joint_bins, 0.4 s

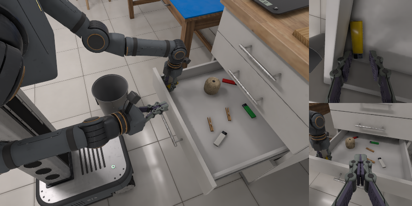R joints -52 0 139 46 -21 -49, 382 -157 725, 91 26 -31, 28 -96 0, 0. L joints 31 -13 46 -14 -83 27, 528 106 491, -8 5 -100, 29 -95 -7, 36. Torso joints 530. Camera 240 -480 1235, 20 55 -81, 94 -34 0

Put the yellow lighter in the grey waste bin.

128 128 128 128 128 128 0 128 129 122 128 133 129 87 128
